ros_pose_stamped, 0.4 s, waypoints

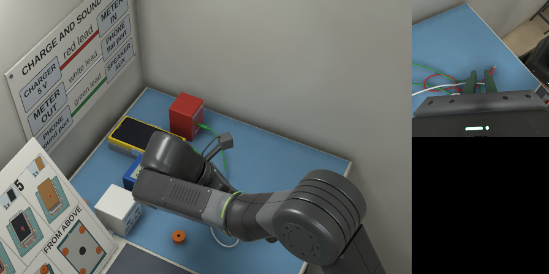R 480 -315 70, -56 -30 -77, -68 70 22, 17. Camera 321 405 1089, 20 -63 -75, -95 -31 0
pose: {position: {x: 0.4800, y: -0.3153, z: 0.0701}, orientation: {x: 0.386, y: -0.858, z: 0.023, w: 0.338}}
gripper: {position: 0.0171}

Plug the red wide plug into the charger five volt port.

pose: {position: {x: 0.4486, y: -0.3196, z: 0.0532}, orientation: {x: 0.182, y: -0.920, z: -0.084, w: 0.336}}
